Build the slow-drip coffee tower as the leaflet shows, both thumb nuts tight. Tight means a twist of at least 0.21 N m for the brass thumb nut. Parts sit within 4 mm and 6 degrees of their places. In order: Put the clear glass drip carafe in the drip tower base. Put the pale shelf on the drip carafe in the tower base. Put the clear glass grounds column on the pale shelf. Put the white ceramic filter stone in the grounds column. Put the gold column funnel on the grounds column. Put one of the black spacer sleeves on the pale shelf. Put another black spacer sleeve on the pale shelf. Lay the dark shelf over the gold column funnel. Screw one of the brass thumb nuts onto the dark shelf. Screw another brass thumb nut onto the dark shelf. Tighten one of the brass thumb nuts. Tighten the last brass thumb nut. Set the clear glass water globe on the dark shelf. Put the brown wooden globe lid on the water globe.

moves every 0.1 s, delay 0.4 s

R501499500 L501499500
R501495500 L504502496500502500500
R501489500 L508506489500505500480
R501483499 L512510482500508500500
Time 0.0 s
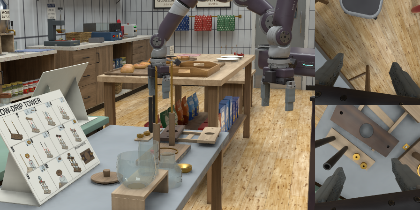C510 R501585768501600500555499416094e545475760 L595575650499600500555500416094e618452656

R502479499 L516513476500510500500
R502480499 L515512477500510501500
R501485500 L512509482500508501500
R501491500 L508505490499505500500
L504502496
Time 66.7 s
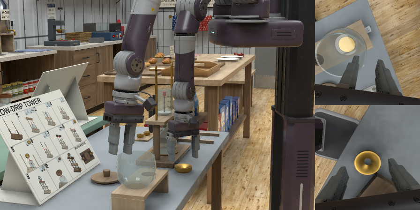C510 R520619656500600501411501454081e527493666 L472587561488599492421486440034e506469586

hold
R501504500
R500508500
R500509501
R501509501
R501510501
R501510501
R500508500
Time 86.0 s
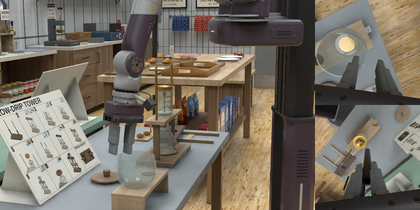C510 R497504690500600501421500439016e544401715 L472587561488599492421486440034e506469586

R502516485499497500500
R501515493
R501509498
hold
hold
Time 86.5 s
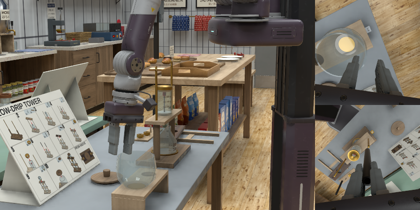C510 R498508674500600502426501432016e539404706 L472587561488599492421486440034e506469586

hold
hold
hold
R501499502
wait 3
R501502502499500500500
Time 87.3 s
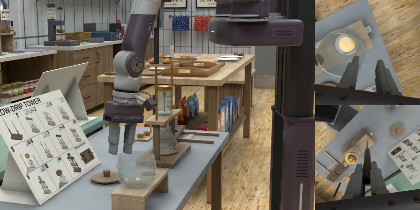C510 R498510673500600501427501432016e538405705 L472587561488599492421486440034e506469586

R501506503
R501508502
R501509502
R501512501
R501517501
R501524501
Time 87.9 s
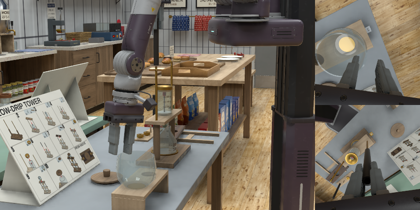C510 R498512674501600500426501432016e537406704 L472587561488599492421486440034e506469586

R501531501
R501535501
R501537501
R501537501
R501537501
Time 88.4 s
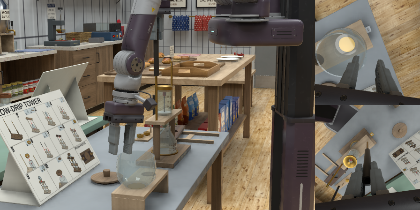C510 R498524674501600501426501432016e531411700 L472587561488599492421486440034e506469586

R502537501
R502536501
R501531501 L501499501
R501526501
R501518501
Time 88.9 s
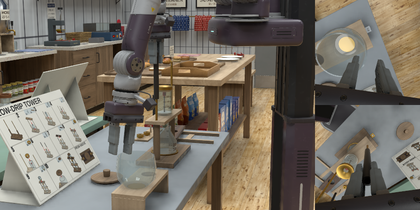C510 R498544674501600501426501432016e520423691 L472587561488599492421486440034e506469586

R501511501
R501508501
R501506501
R501503501
R501501501
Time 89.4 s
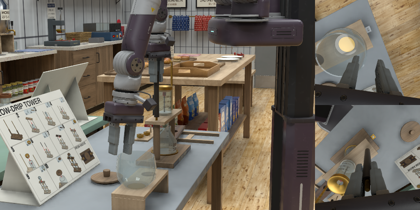C510 R498557674501600500426501432016e515433687 L472587561488599492421486440034e506469586

hold
hold
R501499501500500500520
hold
hold
hold
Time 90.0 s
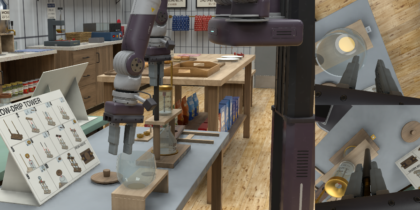C510 R498559674500600500426501432016e514435687 L472587561488599492421486440034e506469586

R501495501
R501486501
R501475501
R501465501
R501463502
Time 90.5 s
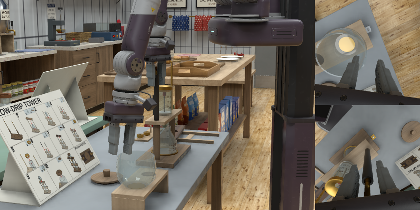C510 R498558674501600500426501432036e514434687 L472587561488599492421486440034e506469586

R501468503
R501475505
R501480508
R500483516500501500500
R500484525500502500500
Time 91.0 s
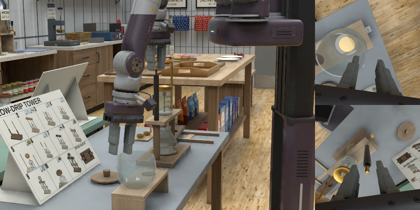C510 R498543674500600500427500432036e521422693 L472587561488599492421486440034e506469586

R500488536500502500500
R500495547500502500500
R500502554500503500500
R500507557501503500500
R500511558501503500500
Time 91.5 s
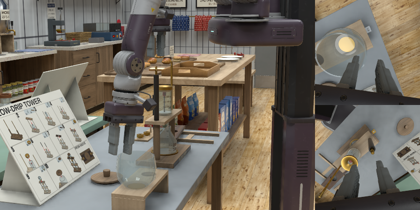C510 R498534684500600499425500434036e525414702 L472587561488599492421486440034e506469586

R500513558501503500500
R501515557501503500500
R501517557502503500500
R501518557502503500500
R501519557501503500500
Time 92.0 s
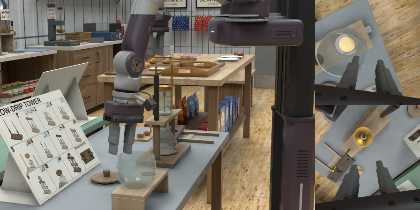C510 R497538713501600498422499438036e520414719 L472587561488599492421486440034e506469586

R500519557501503500506
R501520557501503500500
R501521557501503501500
R501522556502503501500
R501523555502503500500
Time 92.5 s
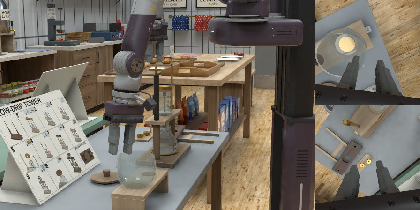C510 R496547742501600498418500442042e513422740 L472587561488599492421486440034e506469586

R501524554501503500500
R500524554501503500500
R500526553501503500500
R501528551502503500500
R501531549502503501500
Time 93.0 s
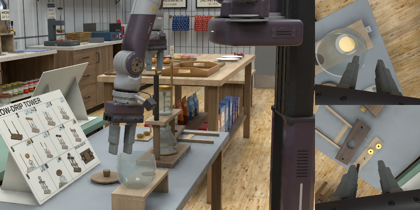C510 R496559771501600498415500447042e512434762 L472587561488599492421486440034e506469586

R501532542501503501500
R501533531501503500500
R500529520
R500522509
R500513503
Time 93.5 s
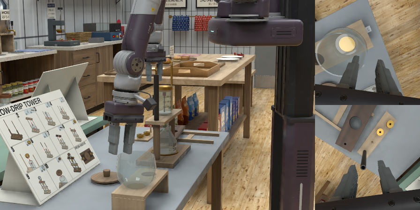C510 R496575796500600498412499452042e514452780 L472587562488599492421486440034e506469586

R501506500
hold
hold
hold
hold
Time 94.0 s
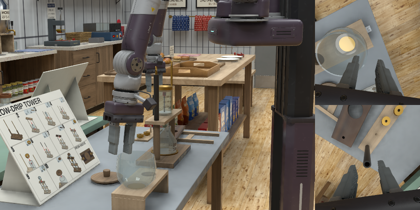C510 R495585802501600499412500453042e514463783 L472587562488599492421486440034e506469586

hold
R501499499
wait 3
R501504499
R501509499
R501511500
R501511500
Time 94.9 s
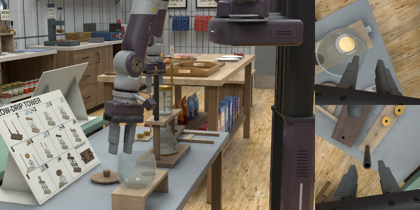C510 R495585801501600499412500453042e514463783 L472587562488599492421486440034e506469586

R501511500
R501511500
R500511500
R501512499500501501500
R501511500
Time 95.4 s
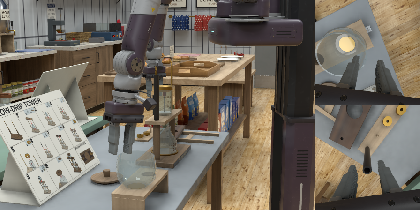C510 R496591801501600499412500453042e513469784 L472587562488599492421486440034e506469586

R501509500
R501504500
R501501499
hold
R501499500500500500466
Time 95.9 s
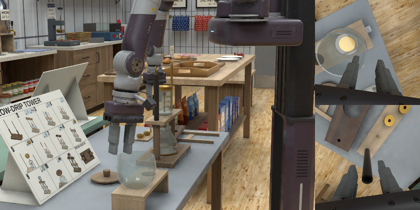C510 R495597801500600499411500454042e513475784 L472587562488599492421486440034e506469586

hold
hold
hold
hold
R501494500
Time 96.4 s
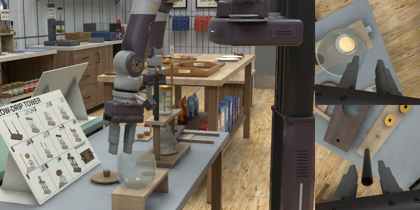C510 R496598801500600499411500454018e513475784 L472587562488599492421486440034e506469586

R501488500
R501482499
R501479500
R501480500
R501485500
R500492500
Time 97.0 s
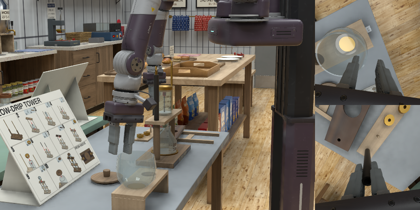C510 R496595801500600499411500454017e513471784 L472587562488599492421486440034e506469586

R500497500
hold
hold
R502493497500499500500
R502486494
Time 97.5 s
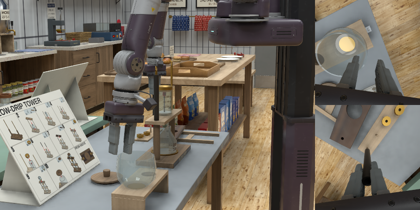C510 R495587801500600499411500454017e514465783 L472587562488599492421486440034e506469586

R504480490500498500500
R508476486500497500500
R510469480500495500500
R510461476500494500500
R509456472499494499500
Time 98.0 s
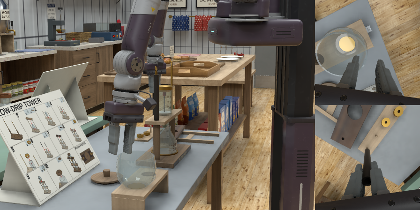C510 R496584800500600499412500453017e514460782 L472587562488599492421486440034e506469586

R506454469499494499500
R503454468499493499500
R501454468499493499500
R499454468499494499500
R498454468499494500500
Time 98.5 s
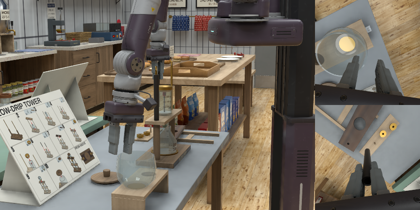C510 R500564788500600500417500444017e517438772 L472587562488599492421486440034e506469586

R497455468499493500500
R497455467499493499500
R498456466499493499500
R498456465499493500500
R499458464499494500500
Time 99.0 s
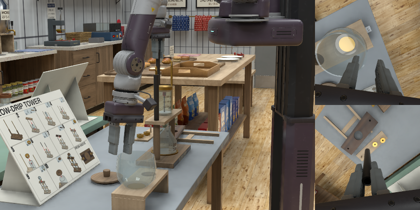C510 R499540771500600500424500435017e525417754 L472587561488599492421486440034e506469586

R501459462499494500500
R504462460499493499500
R508466459498493499500
R512473459498494499500
R516481461499494500500
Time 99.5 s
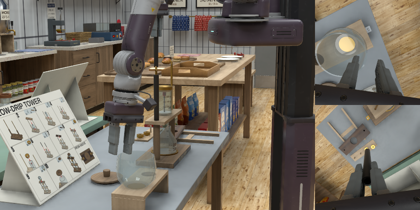C510 R498517752500600501432501426017e540403736 L472587561488599492421486440034e506469586

R520492465499495500500
R522501470498495500500
R521508477498496499500
R519512483499497499500
R512514490499498500500
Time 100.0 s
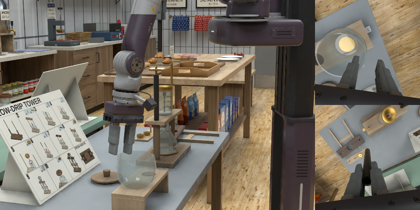C510 R504503731500600501441501419017e556398727 L472587561488599492421486440034e506469586

R507513495
R504507499
R502501501500499500500
hold
R501499501500500500500
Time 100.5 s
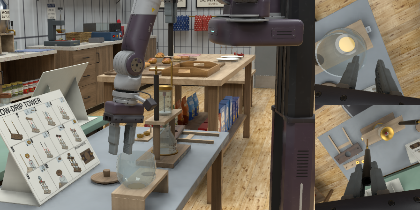C510 R513509721501600500446501416017e557399726 L472587561488599492421486440034e506469586

R501500501
R501503502
R501506502
R501508502
R501509501
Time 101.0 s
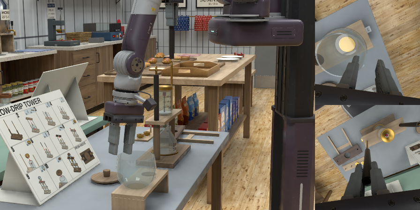C510 R513510721501600500447501415017e557399726 L472587561488599492421486440034e506469586

R501512501
R501516501
R501524501
R501532501e469514497
R501536501
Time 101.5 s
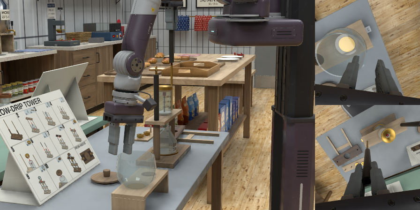C510 R513515721501600500447501415017e551400725 L472587561488599492421486440034e506469586

R502536501
R502536501
R502537501
R502538501
R501537501
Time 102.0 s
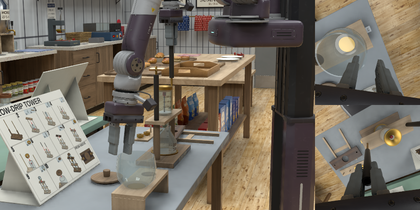C510 R513532721502600500447501415017e534408723 L472587561488599492421486440034e506469586

R501532501
R502526501
R502518501
R501511501
R501508500
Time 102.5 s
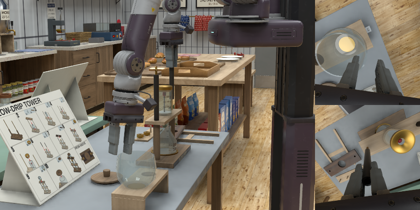C510 R513552721501600500447501415017e515424722 L472587561488599492421486440034e506469586

R501507500
R501504501
hold
hold
R501499501
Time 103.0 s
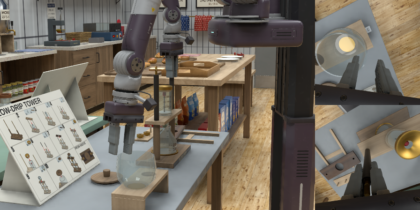C510 R513559721501600500447501415017e510432721 L472587561488599492421486440034e506469586

hold
hold
hold
R501500501500500500519
hold
hold
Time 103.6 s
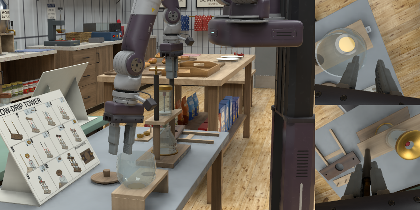C510 R513559721501600500447501415017e510432721 L472587561488599492421486440034e506469586

hold
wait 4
R501496501
R501488501
R501478501
R501468501
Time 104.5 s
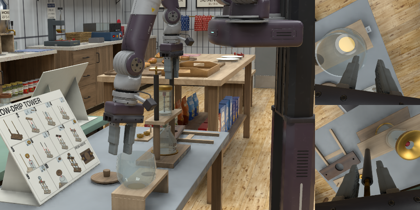C510 R513559721501600500447501415036e510432721 L472587561488599492421486440034e506469586

R501463501
R501466502500501499500
R500472506500503499500
R499478514500506500500
R499484522500509500500e517489515
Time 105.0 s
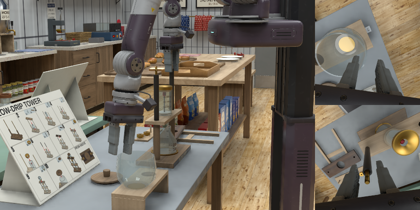C510 R513548721500600500447500415036e520419722 L472587561488599492421486440034e506469586

R500494529500511499500e508496519
R500505534500512499500e496504522
R500517537500514500500
R502529538501516500500
R503539537501518500500
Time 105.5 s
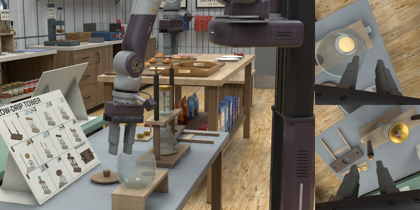C510 R512536727501600500438500421036e530411729 L472587561488599492421486440034e506469586

R504545536501519500500e466540541
R503546533500519501500
R504549531501519501540
R504550528501519501540
R504550526501519501535
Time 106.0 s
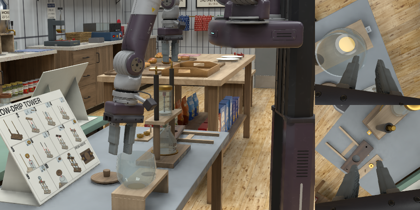C510 R512550746502600500419501442036e517425746 L472587561488599492421486440034e506469586

R504551525501519501500
R504552524501519500500
R503552523501518500500
R503553521501518501500
R503553519501518501500
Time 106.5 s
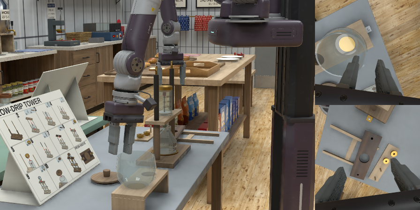C510 R514576761501600499404501473092e510452766 L472587561488599492421486440034e506469586

R503550515501517501500
R502544511501515501500
R501536507501512501500
R501526503501507500500
R501516501501503500500
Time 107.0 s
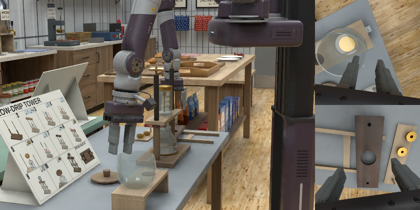C510 R515605772501600499400501506092e512480776 L472587562488599492421486440034e506469586

R501507500
hold
hold
hold
R500504500
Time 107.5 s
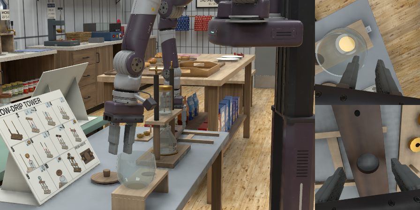C510 R515620774501600499402501521092e513493776 L472587562488599492421486440034e506469586

R500508500
R500509500
R501509500500499501500
R501509499
R501508499
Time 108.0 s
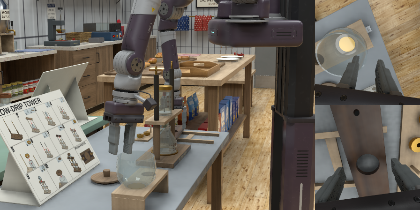C510 R515621774501600500402501521092e513495776 L472587561488599492421486440034e506469586

R500504500
hold
hold
R501499500500500500477
hold
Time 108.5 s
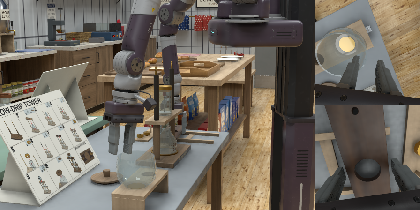C510 R515626774500600499402500520092e514499775 L472587561488599492421486440034e506469586

hold
hold
hold
R501495500
R501491500
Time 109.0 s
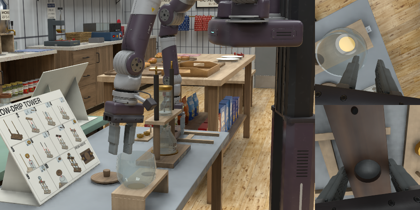C510 R515626774500600499402500520079e514499775 L472587561488599492421486440034e506469586

R500489500
R501489500
R501492500
hold
hold
hold
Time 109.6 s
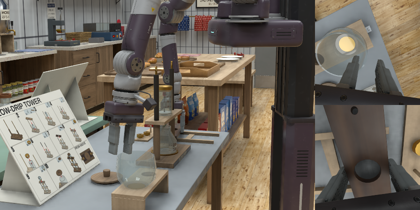C510 R514623774500600500402500520079e514495776 L472587562488599492421486440034e506469586

R499491499
R497480498
R494469496500501500500
R492461494
R490453491499501500500
